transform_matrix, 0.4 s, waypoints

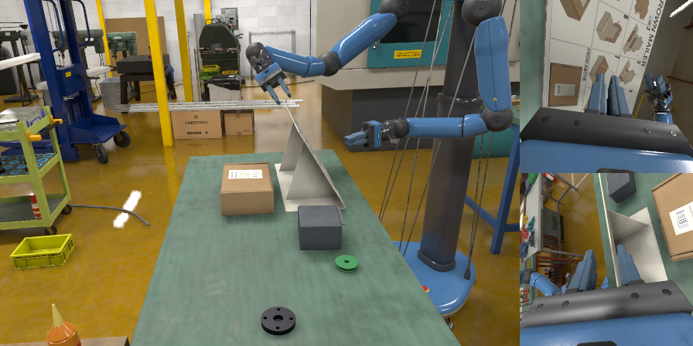R 674 -21 313, -11 79 -60, 80 -28 -53, 34. L 442 50 139, 100 -2 -9, 9 0 100, 9. Base. Camera 1251 1264 616, -32 -86 -38, -93 37 -4
right matrix: 0.588 0.801 -0.114 0.674 0.541 -0.284 0.792 -0.021 0.602 -0.527 -0.600 0.313; gripper: 0.034
left matrix: 0.018 0.085 0.996 0.442 1.000 -0.002 -0.018 0.050 0.001 0.996 -0.085 0.139; gripper: 0.009
base: 0.000 0.000 0.000

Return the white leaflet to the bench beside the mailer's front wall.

right matrix: 0.566 0.817 -0.111 0.676 0.553 -0.276 0.786 -0.023 0.612 -0.506 -0.608 0.334
left matrix: 0.018 0.085 0.996 0.442 1.000 -0.002 -0.018 0.050 0.000 0.996 -0.085 0.139
